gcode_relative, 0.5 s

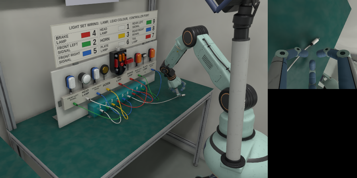R 408 -348 41, -24 -45 -86, -97 3 25, 25, tips 0 -21 133, 18 10 132, -18 10 133. Base. Camera -205 989 774, 54 -71 -44, -79 -62 2

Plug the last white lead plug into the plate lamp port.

G91 G1 X-1.6 Y-4.6 Z-5.6 A0.2 B0.6 C-0.2 S25.9
